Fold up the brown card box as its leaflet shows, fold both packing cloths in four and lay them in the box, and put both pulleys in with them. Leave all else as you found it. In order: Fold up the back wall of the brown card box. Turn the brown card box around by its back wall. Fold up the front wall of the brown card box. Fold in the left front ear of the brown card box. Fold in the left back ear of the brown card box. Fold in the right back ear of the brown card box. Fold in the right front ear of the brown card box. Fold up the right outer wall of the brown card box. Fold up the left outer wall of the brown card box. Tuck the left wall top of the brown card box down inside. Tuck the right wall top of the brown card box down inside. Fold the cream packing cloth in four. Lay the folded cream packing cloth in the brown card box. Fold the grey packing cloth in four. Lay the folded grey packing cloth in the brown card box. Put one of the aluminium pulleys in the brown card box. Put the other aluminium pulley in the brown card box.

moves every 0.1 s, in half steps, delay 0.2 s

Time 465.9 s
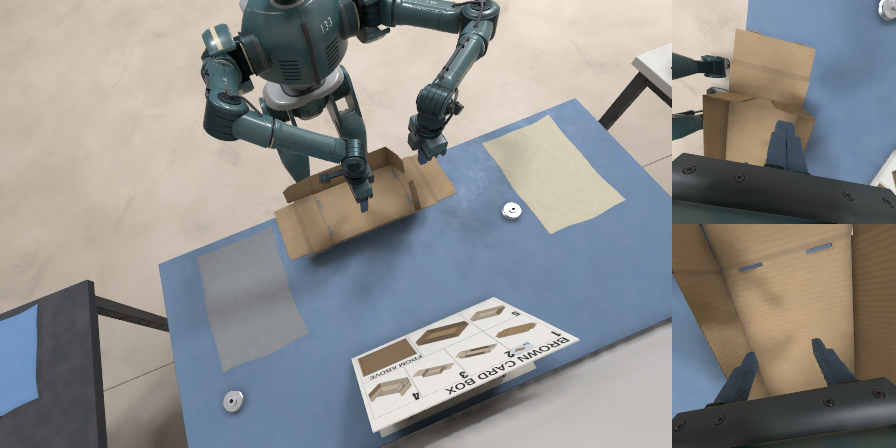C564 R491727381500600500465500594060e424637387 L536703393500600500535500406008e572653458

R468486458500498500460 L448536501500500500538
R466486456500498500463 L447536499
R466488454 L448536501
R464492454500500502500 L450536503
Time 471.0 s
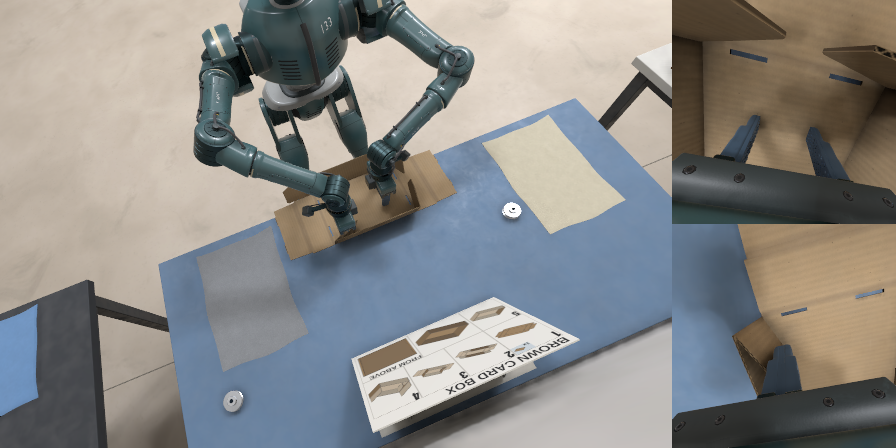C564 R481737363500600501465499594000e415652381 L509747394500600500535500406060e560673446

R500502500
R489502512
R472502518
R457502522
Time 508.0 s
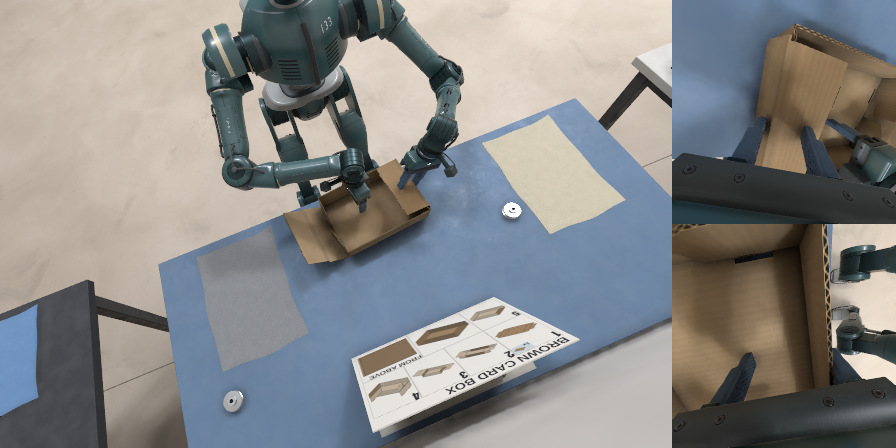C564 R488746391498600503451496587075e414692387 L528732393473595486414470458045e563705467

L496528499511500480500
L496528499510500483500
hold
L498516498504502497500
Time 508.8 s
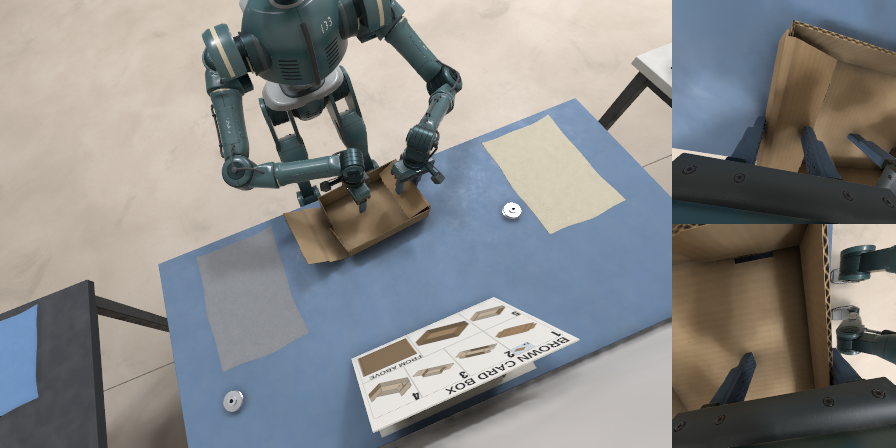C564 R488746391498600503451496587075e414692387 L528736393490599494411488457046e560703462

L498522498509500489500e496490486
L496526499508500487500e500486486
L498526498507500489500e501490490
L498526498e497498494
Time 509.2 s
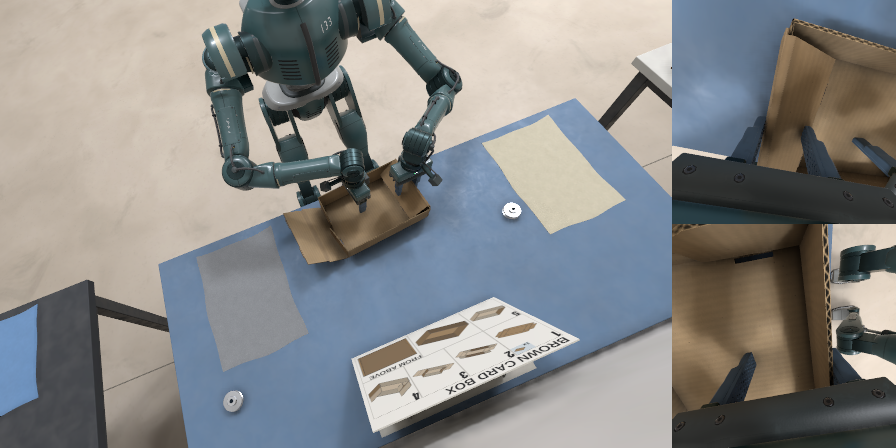C564 R488746391498600503451496587075e414692387 L528738393497600498410496456046e560701459

L498524498502500500500
L502522500
L506520501
L506516501
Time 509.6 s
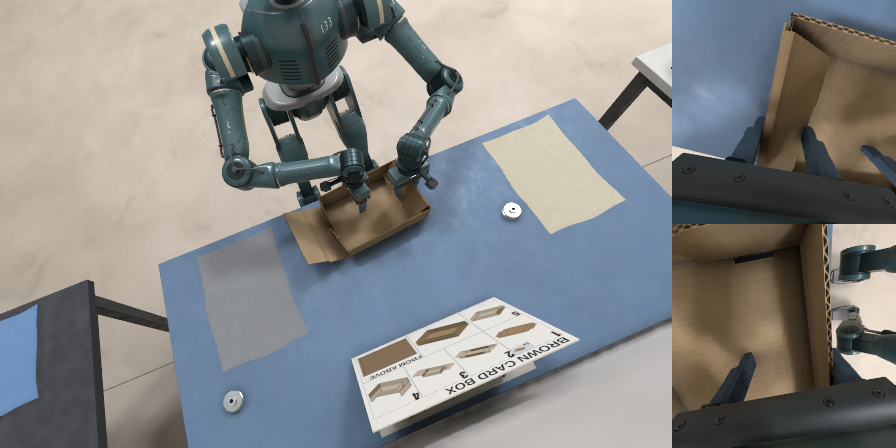C564 R488746391498600503451496587075e414692387 L528741393500600500410500456046e560701458

L504510501502500500500
hold
hold
R502502498500500500500 L502502498
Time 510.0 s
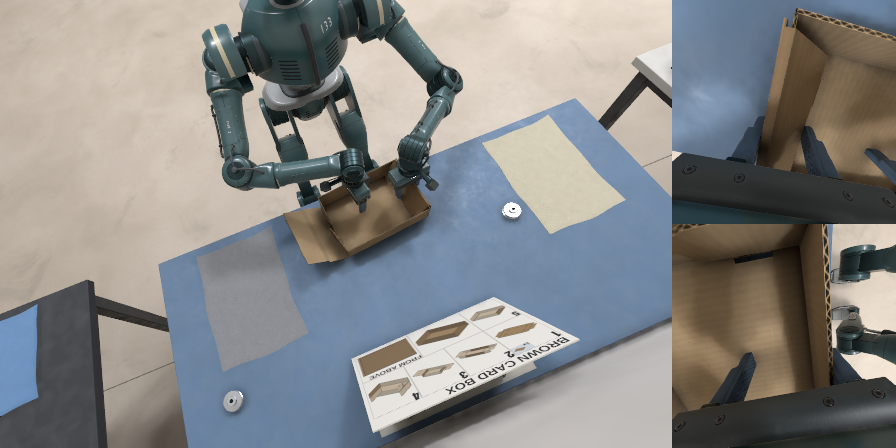C564 R488746391498600503451496587075e414692387 L529742393500600500410500456045e560701459

hold
L500502498500500500497
L500500500500500500509
hold
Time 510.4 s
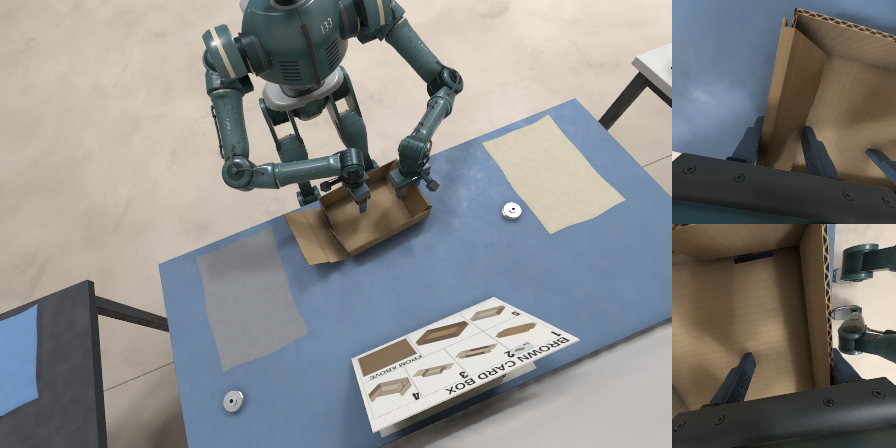C564 R488746390499600502451497587076e414692386 L529742393500600500410500456045e560701459

L500502500500500500477
L505504503
L509506505
L509506505
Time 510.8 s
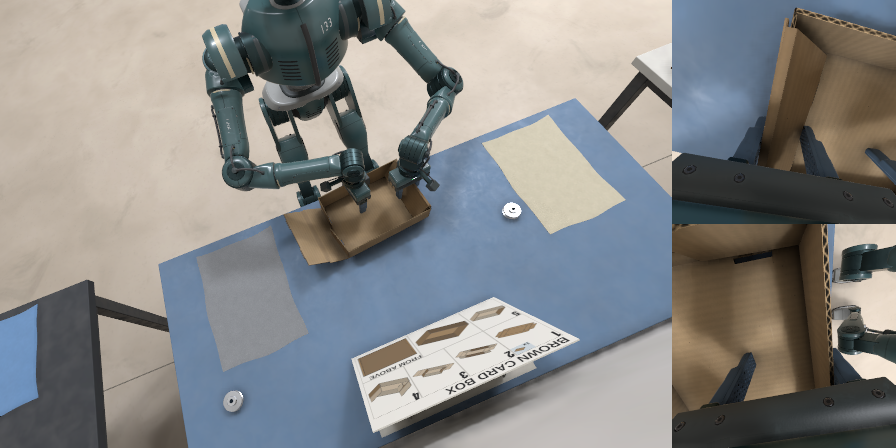C564 R488746391499600503451497587075e414692386 L529742393500600500410500456034e560701459

L504508501
L502506502
hold
hold
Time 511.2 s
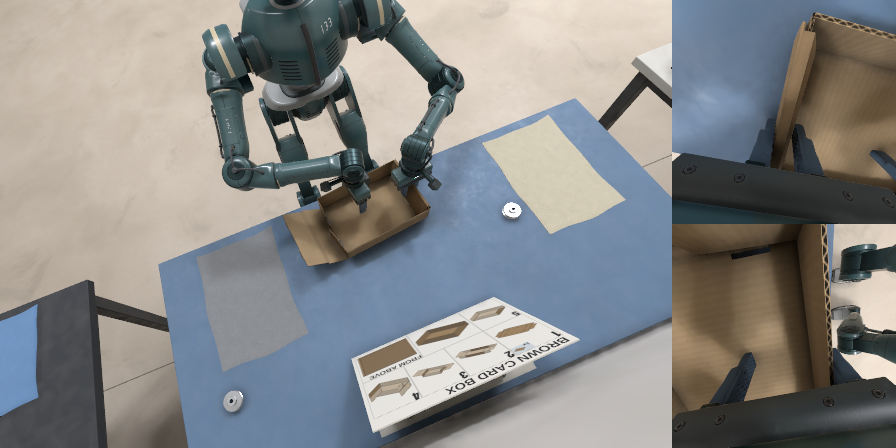C564 R488746391499600503451497587075e414692387 L530743393499600500410499456022e561701460

L502504502500500498497
L502506502500500498508
hold
L502506500502500500497
L502506500
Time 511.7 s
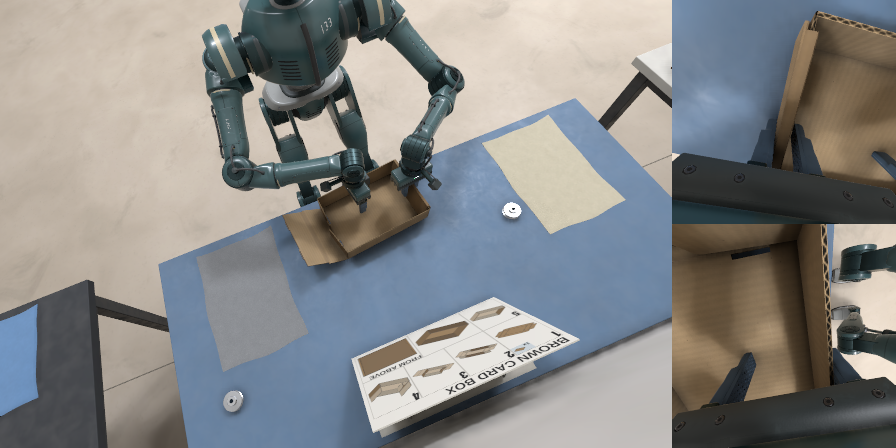C564 R488746391499600503451497587075e414692386 L531743394500600500410500456021e561702461

L500506500500500500497
L500506500
L500506500
L502508500
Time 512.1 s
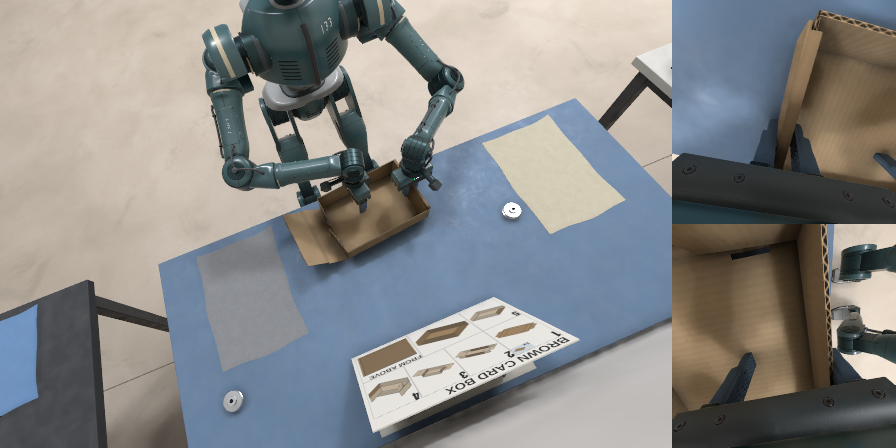C564 R488746391498600503451497587075e414692386 L531744394500600500410500455016e561702461

hold
L502510500
L502510502
L502512502
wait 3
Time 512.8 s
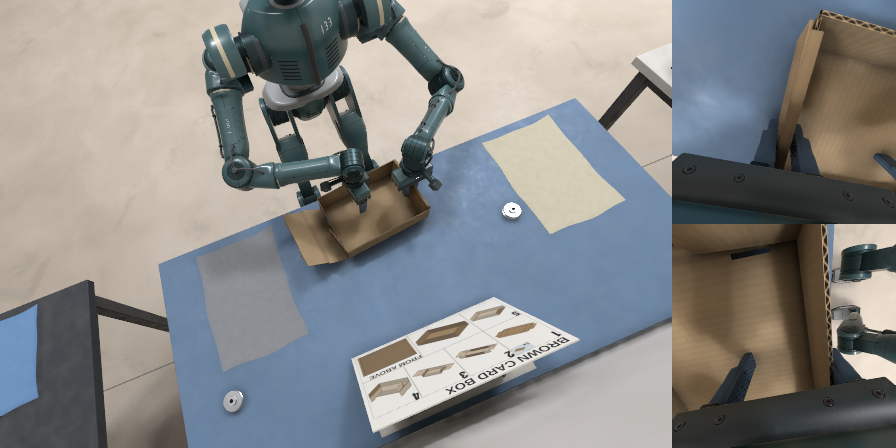C564 R488746391499600503451497587076e414692387 L531744394500600499410499456016e561702461

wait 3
L504508501502500498495
L505506503
L505504503502500500496
R500502500 L505502503502500500496
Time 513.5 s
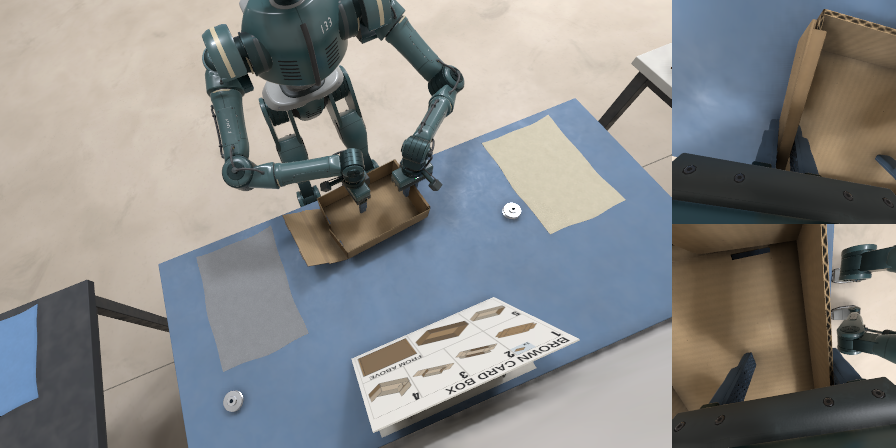C564 R488746391499600503451497587076e414692387 L531744394500600500410500456013e561702461

hold
L502502502500500498497
hold
L502502500500500500500
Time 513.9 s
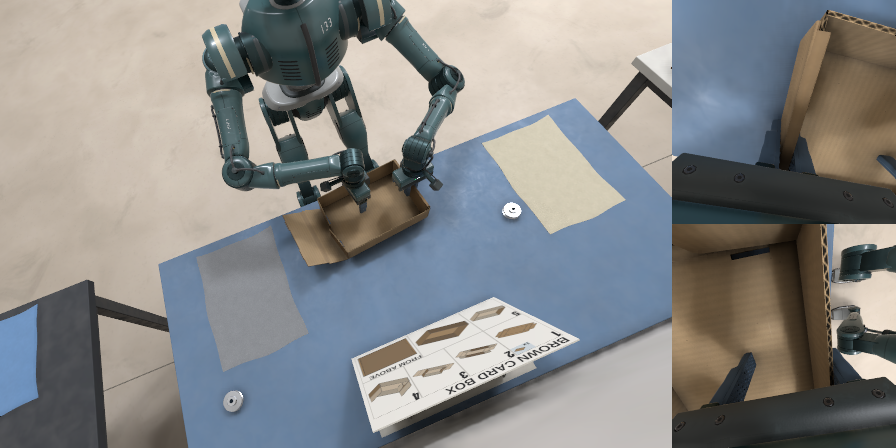C564 R488746391499600503451497587075e414692386 L532744394501600500411501455009e562702461

hold
hold
L502504500500500500497
L502506500
L502510500
L502512500
L502514500
L502518500
L502520500
L502522500
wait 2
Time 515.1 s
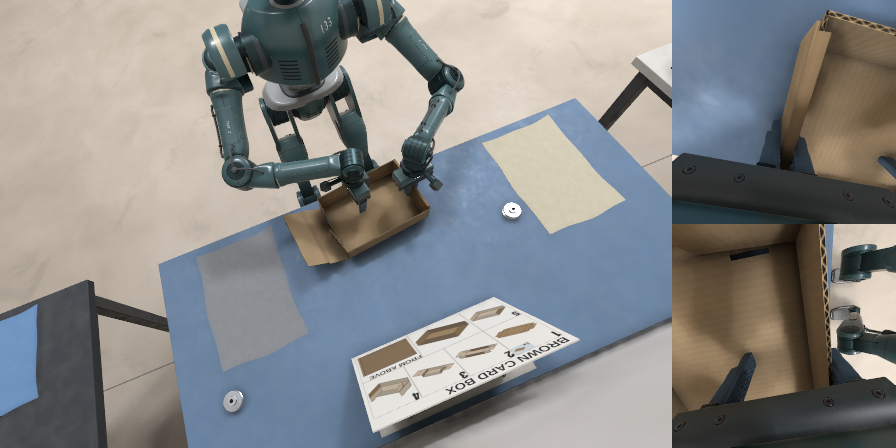C564 R488746391499600503451497587075e414692387 L532744394501600500411501455009e562702461

L502524500
hold
L502526500
hold
L502528500
L502530500
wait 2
L500528500500500500506
L500524500
L499508496
L497500496
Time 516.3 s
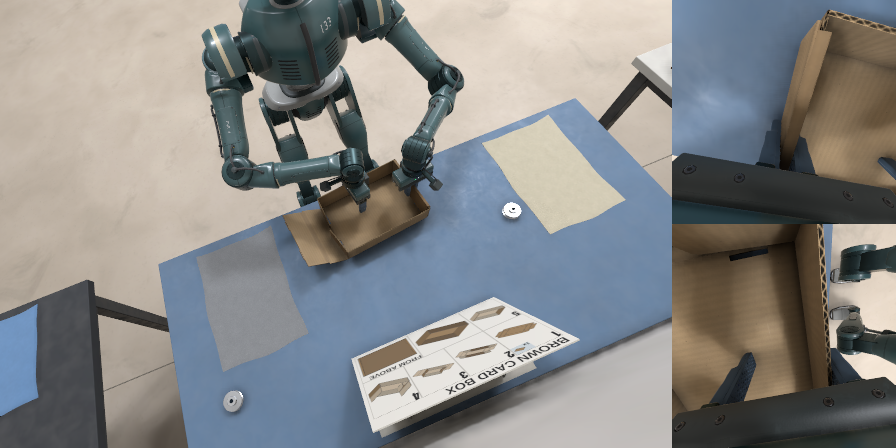C564 R488746391498600503451496587075e414692386 L532747394501600501411501455015e561703462

hold
L500500498
hold
hold
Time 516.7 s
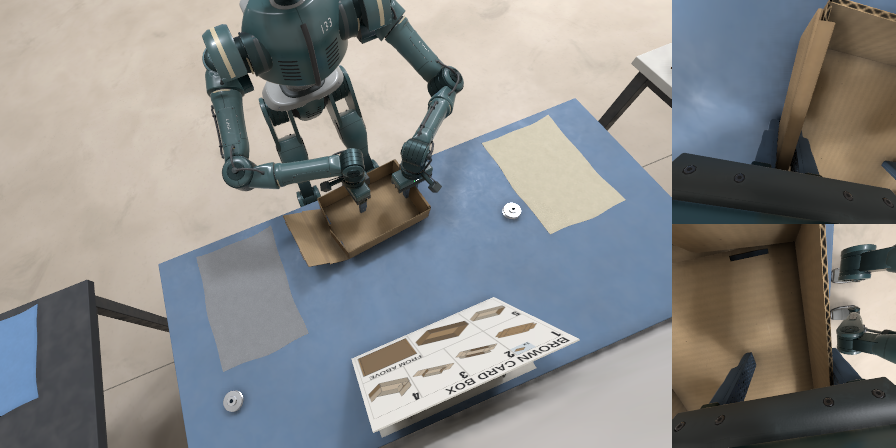C564 R488746391498600503451496587075e414692386 L531747394501600500411501455015e561703462

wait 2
R500508500 L500498500500500502500
R498512500 L500496498
R498518500 L502496498496500499500
R498522500 L503496494491500495500
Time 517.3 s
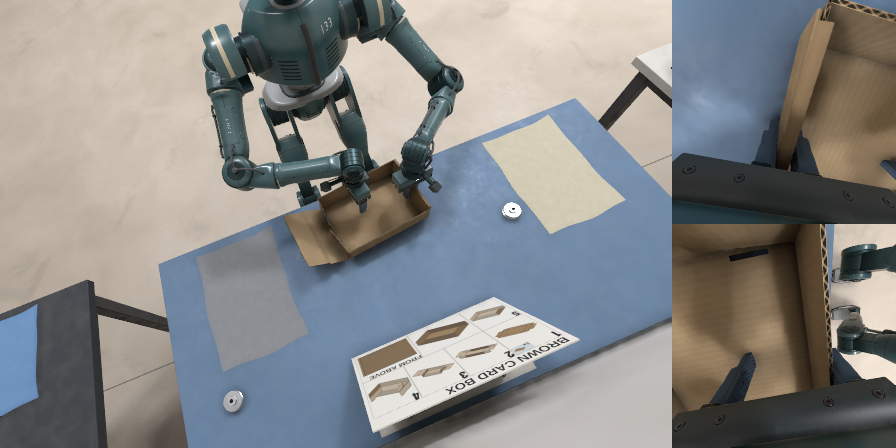C564 R488746391499600503451497587075e414692387 L531747394500600500411500455015e561703462

L505496491489500493500
L506496487487500492500
R498522502 L508496485483500490500
L508494485478500489500
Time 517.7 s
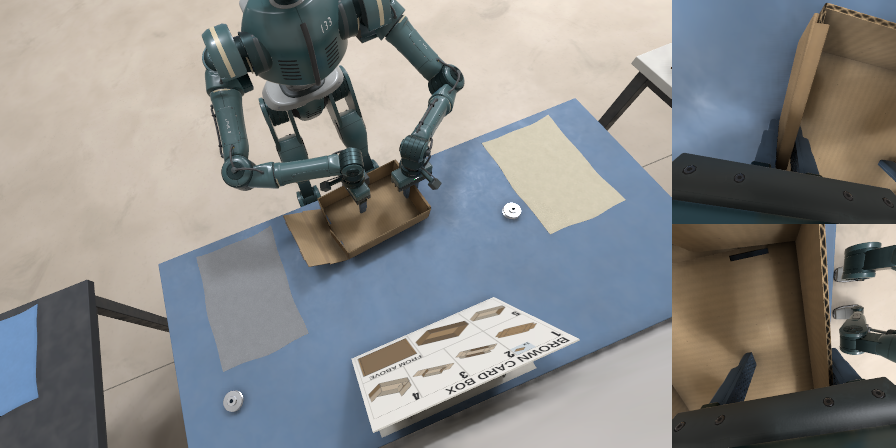C564 R489746390500600501451499587075e414692387 L532746393504600493411500455015e562703463

L508494483476500487500
L510494483476500485500
L509494481476500485500
L509494481476500485500
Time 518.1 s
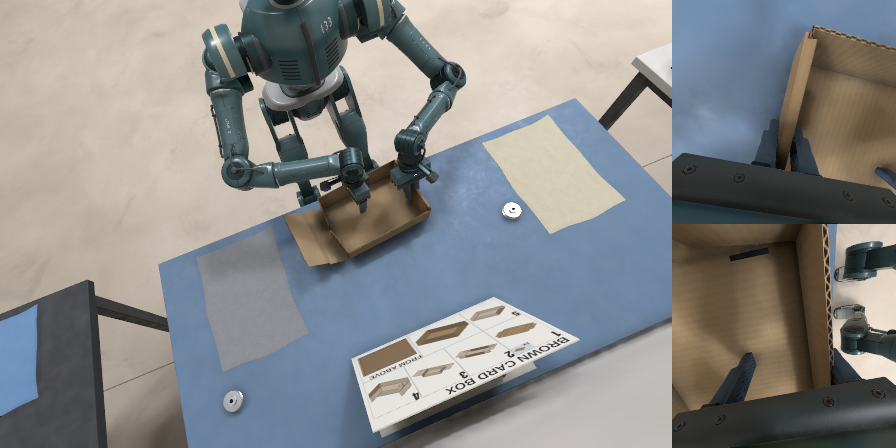C564 R489746390500600501451499587075e414692387 L534744390513596476411501455015e564703466

L510496483478500487500
L508496485480500487500
L508498485482500488500
L506498487487500492500
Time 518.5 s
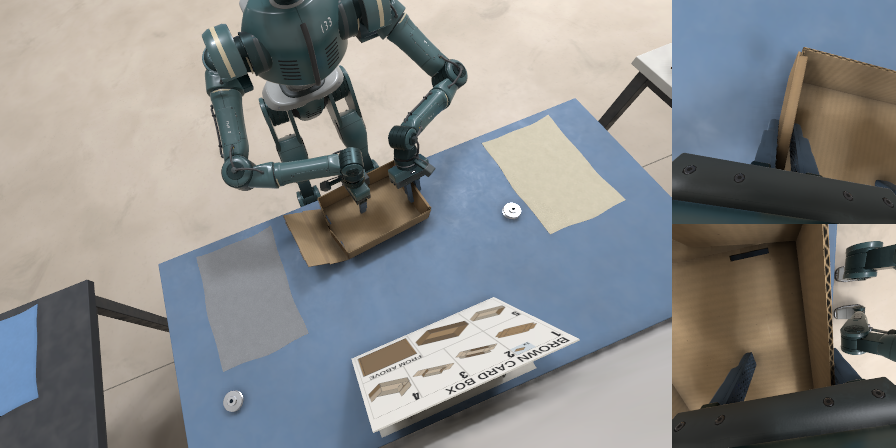C564 R489746390500600501451500587075e414692387 L535742386523588459411503455015e565704469

L505500489491500493500
L505500491493500495500
hold
hold
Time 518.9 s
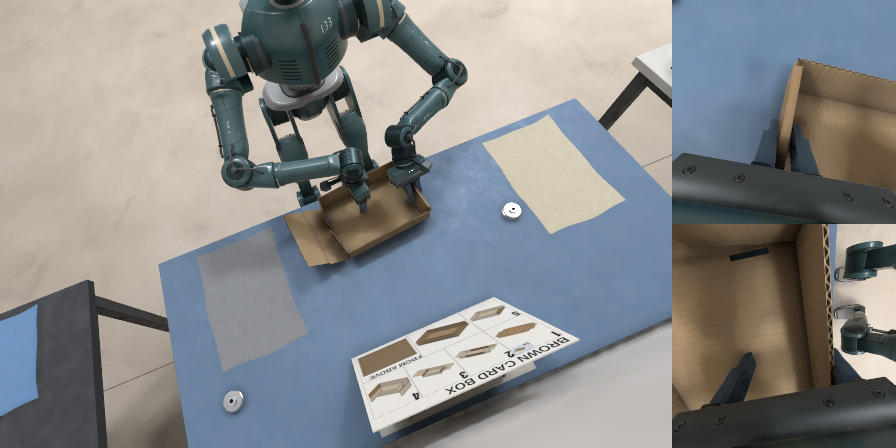C564 R489746390500600501451500587075e414692387 L536742385526584453411503455015e566704470

L502504498500500500500
hold
hold
L504504499502500500495
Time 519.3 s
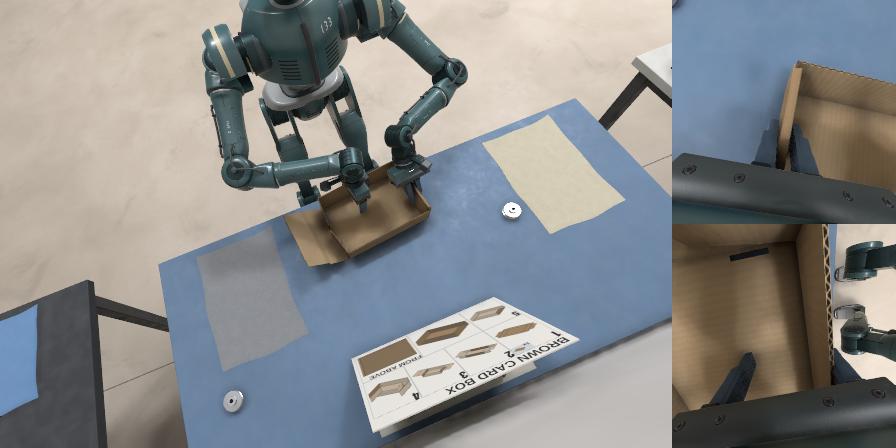C564 R489746390500600501451500587075e414692387 L536742385526584452410503456015e566704471

L506504501
L504502499500500500497
hold
hold
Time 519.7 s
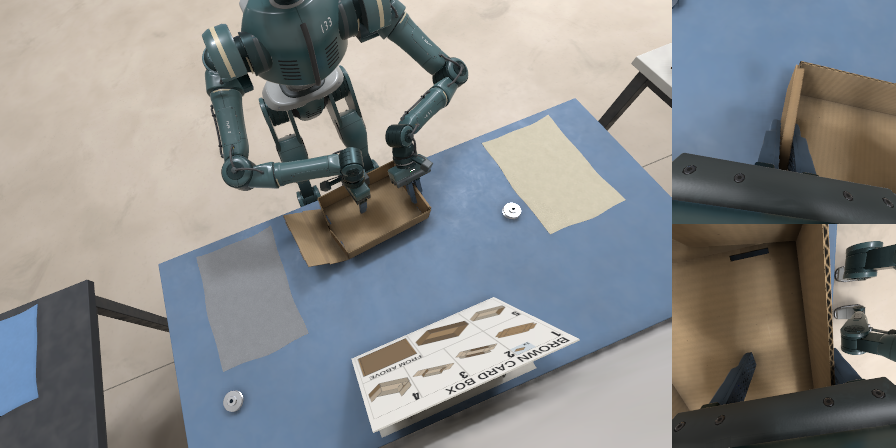C564 R489746390500600501451500587075e414692387 L537742385526584452410502456009e566704471

L502506498
L502508498499498496500
L502510498
L502512500
L502516500497500496500
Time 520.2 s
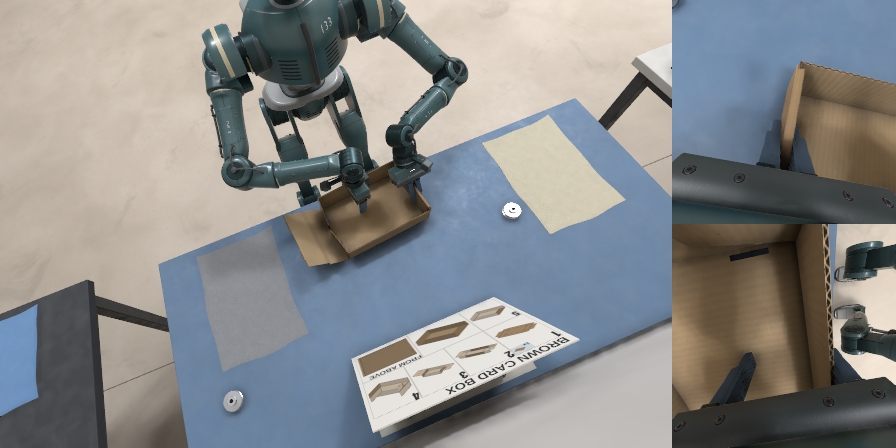C564 R489746390500600500451500587075e414692387 L537742385526583452410502456009e566704471

L502518500
L502520500497498496500
L502522500
hold
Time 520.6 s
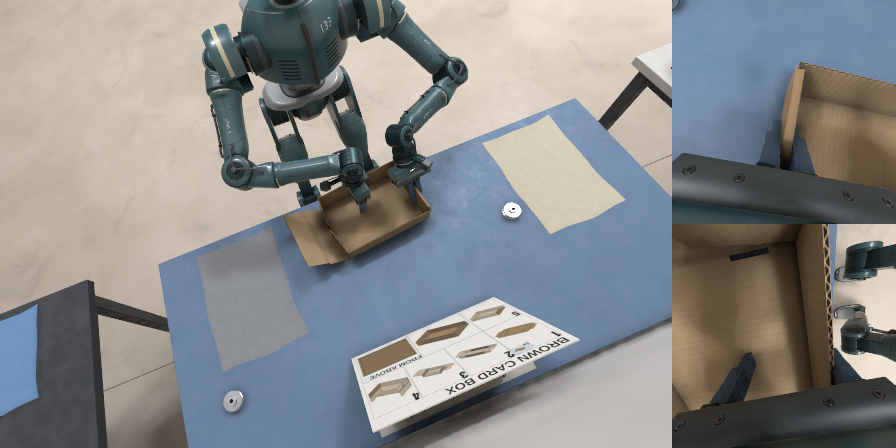C564 R489746390500600500451500587075e414692387 L537742385527583450411502455009e566704472

hold
L502522500499500496500
hold
hold
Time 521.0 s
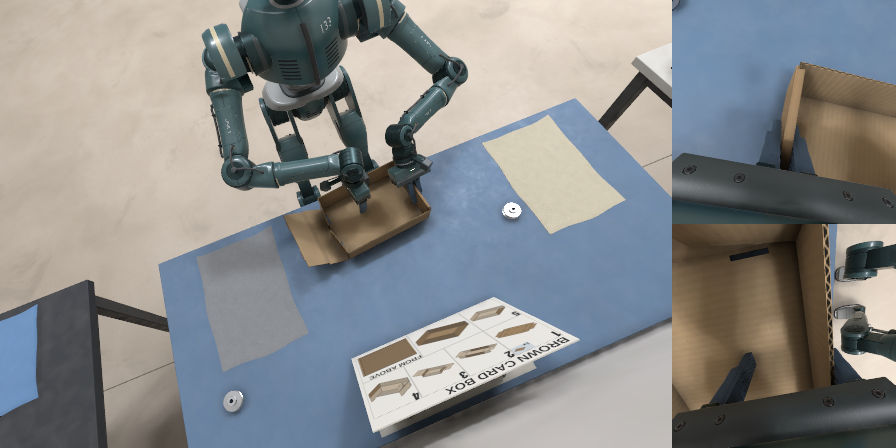C564 R489746390500600500451500587075e414692387 L537742385527582450410502455009e566704472

L502524500497500496500
L502524500495500495500
L502526500495500495500
L502526500493500493500
L502528500493500493500
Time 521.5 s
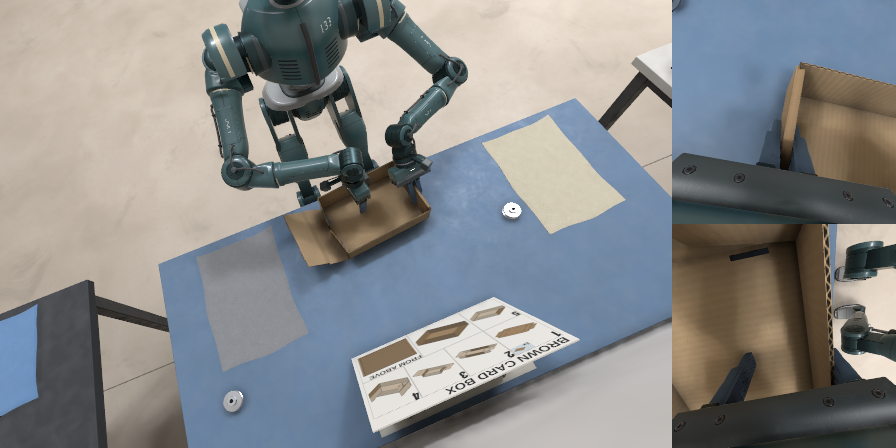C564 R489746390500600500451500587075e414692387 L537742385527582449411502455009e566705472

L502530502491500493500
L502532502491500491500
L500532502491500491500
L500532502489500491500
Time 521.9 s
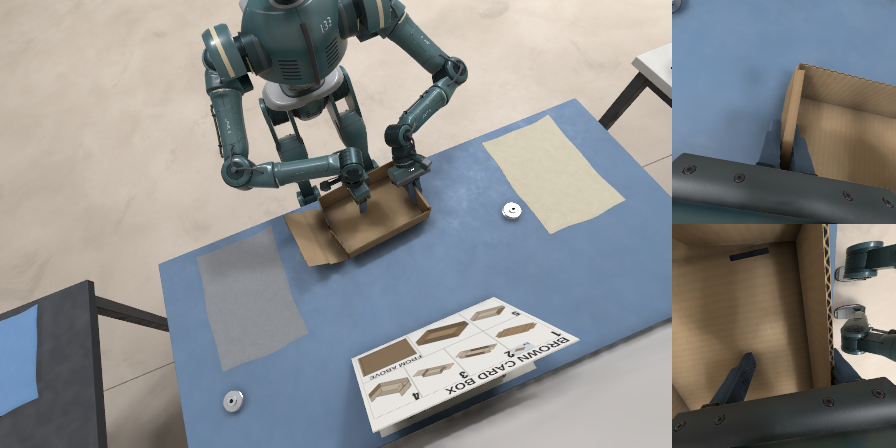C564 R489746390500600500451500587075e414692387 L537742384528581448411502455010e566705472

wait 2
L500536502
L500538502489500491500
L500538502486500490500
L501540504
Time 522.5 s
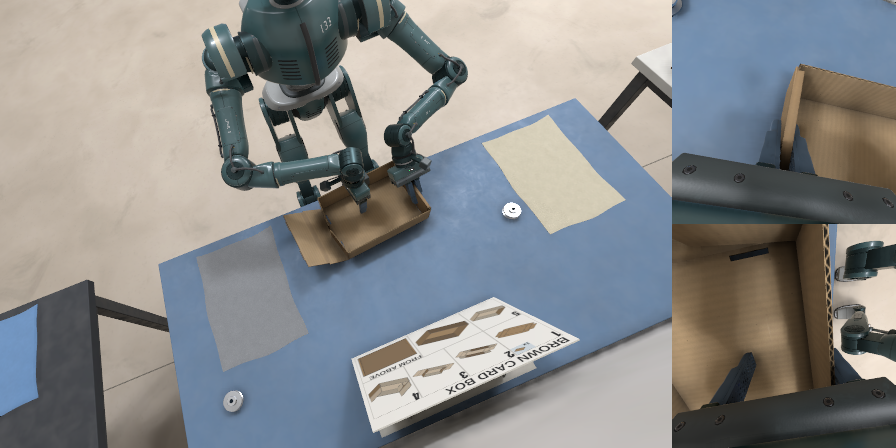C564 R489746390500600500451500587075e414692387 L537742384528580447411502455009e566705472

L501544504484500488500
hold
R502502498500500500500 L502504498502500500500
L502504498502500502500
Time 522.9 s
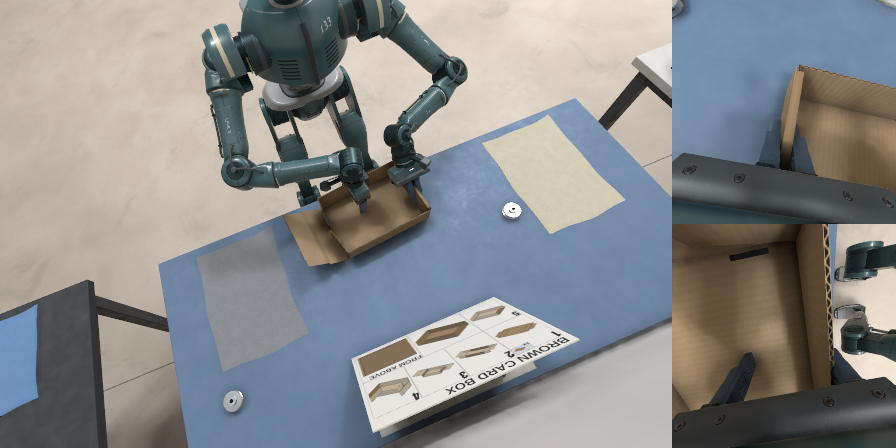C564 R489746390500600500451500587075e414692387 L537742384529579446411502455010e566705473

hold
hold
hold
L502504498494500497531
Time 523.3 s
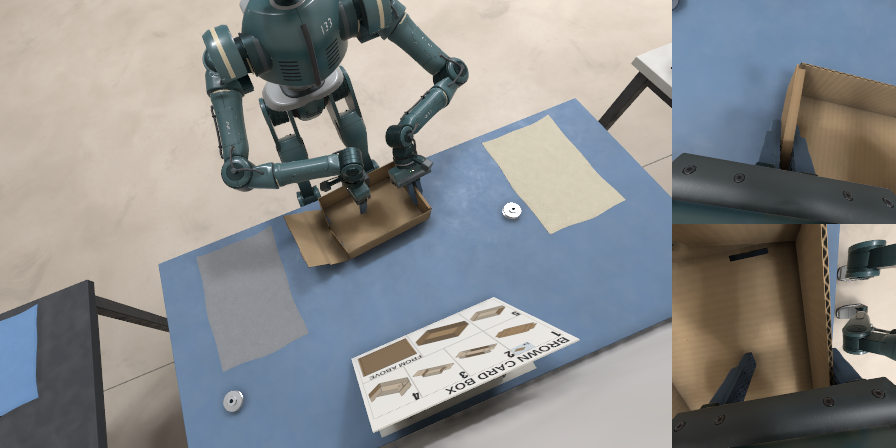C564 R489746390501600500451501587075e414692386 L537742384527582449411502455009e567705472

hold
hold
hold
hold
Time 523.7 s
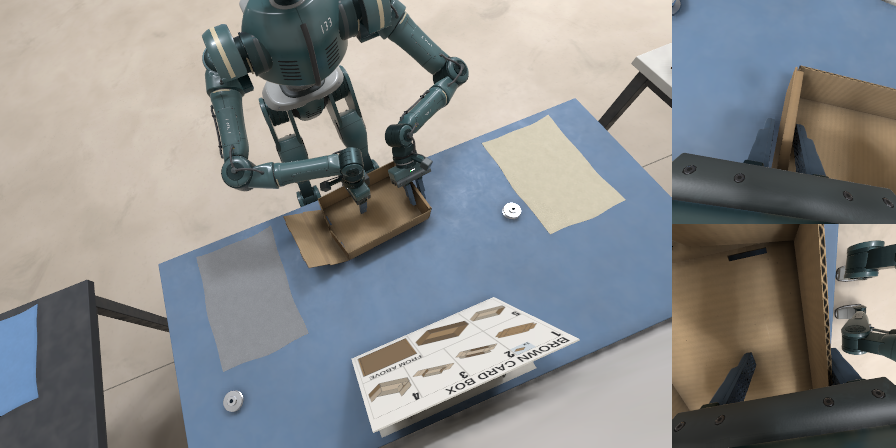C564 R489746390500600500451500587075e414692387 L537741384527581447411501455033e567705472

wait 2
L500504500
L500498500
L500492500
L500486500
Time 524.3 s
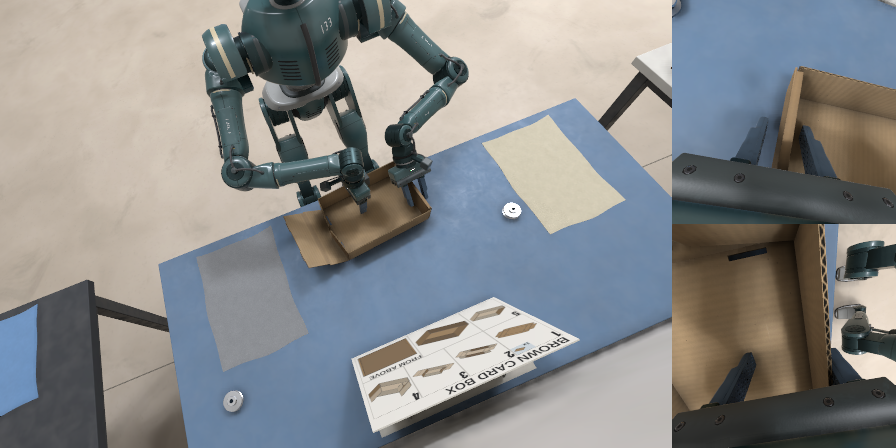C564 R489746390500600500451500587075e414692386 L537741384528580447411501455040e567704472

L500488500
hold
L500500500
hold
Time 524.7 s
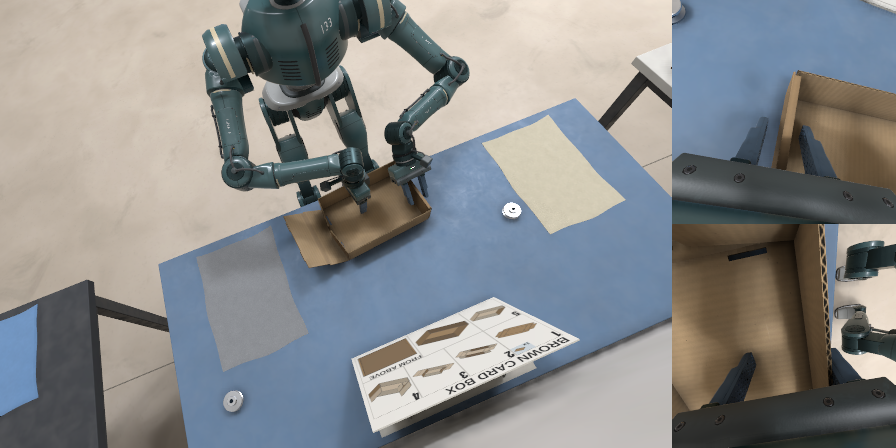C564 R489746390500600500451500587075e414692386 L537739384528580447411501455040e567704472

hold
hold
hold
L498500502
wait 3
R500496502 L500494500500500500540
R499488504 L500484500500500500540
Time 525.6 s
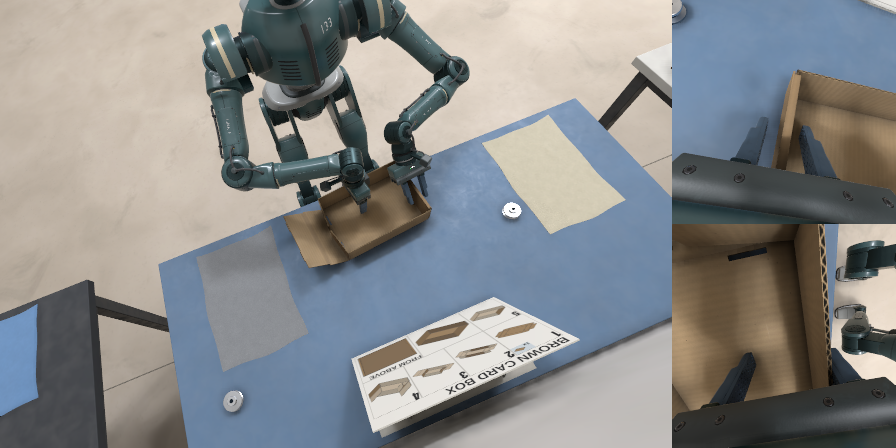C564 R489746390500600500451500587075e414692386 L537739384528580447411501455040e567704472

R498476502 L500474500500500500540
R498468502 L500468500502500500540
R500458502 L496466501506500503536
R500450500 L491468505513500508500
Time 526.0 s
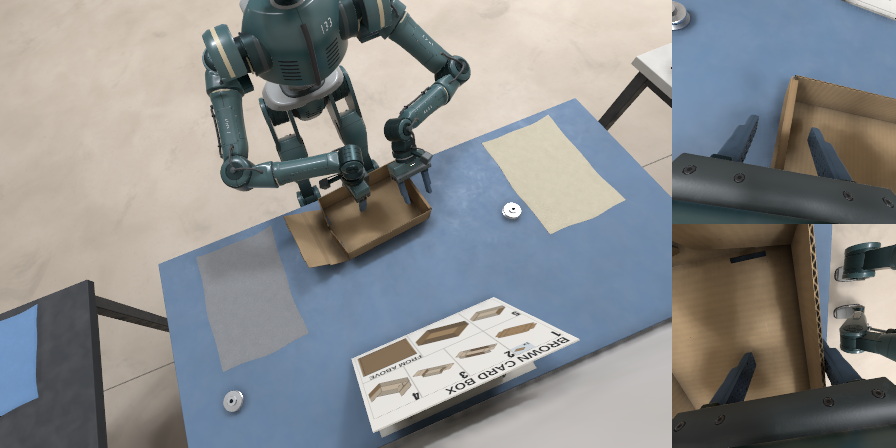C564 R489742391500600500451500587075e414690386 L537734384528580447411502455073e568702471

R502442498 L487474508522500511500
R500438498 L483476510528500514500
R495442493500496498500 L481478511528500516500
R488452485499492494500 L481478511526496517500
